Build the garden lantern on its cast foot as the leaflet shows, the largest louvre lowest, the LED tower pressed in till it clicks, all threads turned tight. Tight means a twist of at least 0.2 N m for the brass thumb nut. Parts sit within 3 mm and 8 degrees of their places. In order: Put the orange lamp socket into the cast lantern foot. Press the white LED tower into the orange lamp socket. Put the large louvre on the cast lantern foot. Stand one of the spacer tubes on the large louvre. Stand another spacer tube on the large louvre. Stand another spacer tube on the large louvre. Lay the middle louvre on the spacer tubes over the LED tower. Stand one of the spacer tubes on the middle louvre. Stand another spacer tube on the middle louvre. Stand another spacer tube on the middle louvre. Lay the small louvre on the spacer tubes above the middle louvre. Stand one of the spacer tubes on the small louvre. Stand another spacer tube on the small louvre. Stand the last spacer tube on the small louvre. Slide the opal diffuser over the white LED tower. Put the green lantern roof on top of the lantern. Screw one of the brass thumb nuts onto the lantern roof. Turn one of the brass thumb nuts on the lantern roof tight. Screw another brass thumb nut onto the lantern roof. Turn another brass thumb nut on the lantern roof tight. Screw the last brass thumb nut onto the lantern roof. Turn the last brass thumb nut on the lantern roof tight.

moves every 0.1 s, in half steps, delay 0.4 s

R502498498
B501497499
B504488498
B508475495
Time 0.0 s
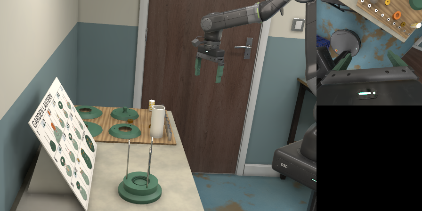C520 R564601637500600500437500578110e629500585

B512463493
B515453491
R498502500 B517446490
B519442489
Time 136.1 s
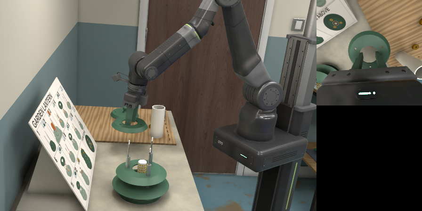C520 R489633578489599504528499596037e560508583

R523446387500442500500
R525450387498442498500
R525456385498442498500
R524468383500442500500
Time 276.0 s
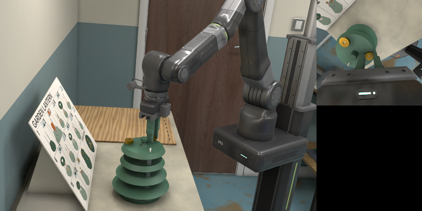C520 R509620517500600500550500587022e573510560

R502498502500552502500
hold
hold
hold
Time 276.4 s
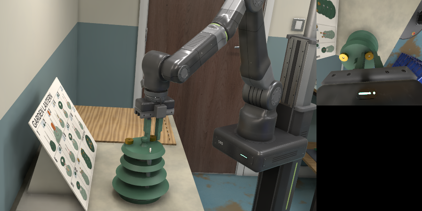C520 R509620517500600500591500541024e573510560

hold
R502498502500500500510
hold
hold
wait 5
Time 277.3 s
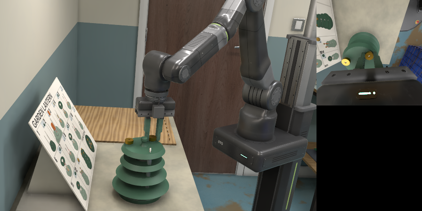C520 R509620517500600500596500526023e573509560

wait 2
R500470502
R501446506
R504452538500494500500
R505478574500490500500
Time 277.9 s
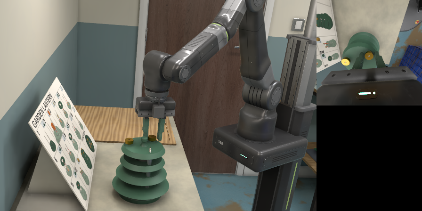C520 R509620517500600500596500526033e573509560

R504498605500486500500
R506512620500484500500
R508520628500484500500
R508524628500482500503
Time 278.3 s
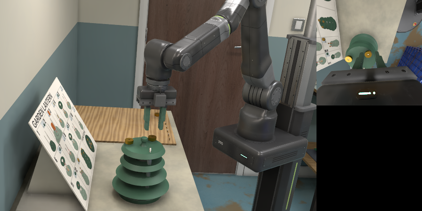C520 R510612525500600500595500530033e577505568

R507528626502482500500
R507530626502482500504
R507532626502482500500
R507532626500484500500
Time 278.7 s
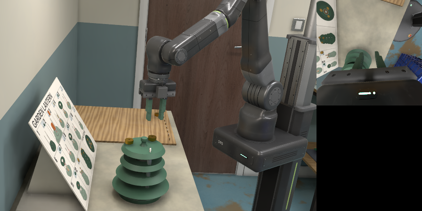C520 R511615548500600499592501540033e579501577

R507534626500484500500
R507536626502482500500
R507536624502482502503
R507536624502482502500
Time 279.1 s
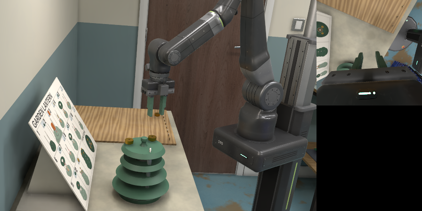C520 R512622576500600499585500552037e578499586

R507536624502484500500
R505536625502484500500
R505536625502482502500
R507538624502482500500
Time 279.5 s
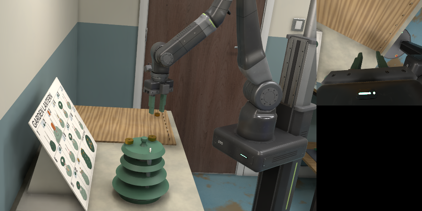C520 R513630603500600499578501563040e573500595

R505538625502482500500
R505538625502482502500
R505538623502484502500
R506536614502484500500
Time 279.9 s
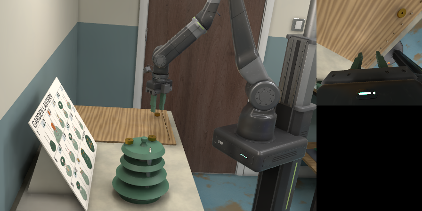C520 R515638630500600499569501573040e565503607

R505536586502488500500
R504534552502492500500
R499520522
hold
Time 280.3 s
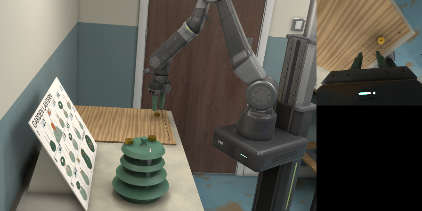C520 R516646657500600499559501581040e557510623

hold
hold
hold
hold
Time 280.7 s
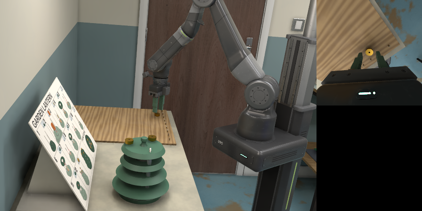C520 R516652667500600499555501584040e553516632

R502500498
R501500496
hold
R502498498
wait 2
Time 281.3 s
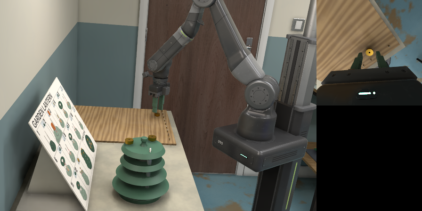C520 R516652667500600500555500584040e552516632

R502514500
R502528500
R502530500
R500522498
R502512498
hold
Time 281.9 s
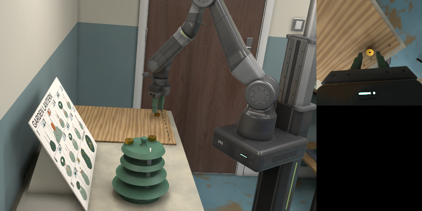C520 R516653666500600500555500584040e552516632

hold
R502498500500500500474
hold
hold
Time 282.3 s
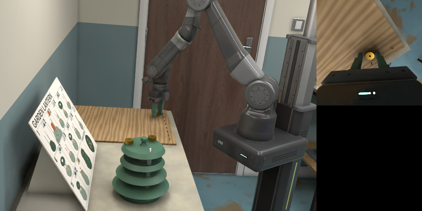C520 R516658666500600500555500584040e548519633

hold
hold
hold
hold
hold
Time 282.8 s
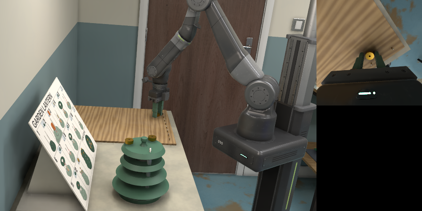C520 R516658666500600500555500584024e548519634

R500480486500488502500
R499460468500474502500
R499456439502456500500
R497462417500438500500
R496466406500430500500
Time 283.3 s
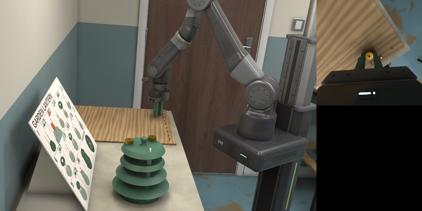C520 R516658666500600500554500584022e548519634

R496468406500430500500
R498468405500430498500
R498466405498430498500
R497466405498430500500
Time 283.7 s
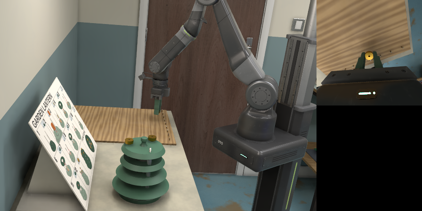C520 R515649652500600500519500598022e553513624

R497466405498430500500
R496466406498430500500
R496468406500430500500
R497468405500430500500
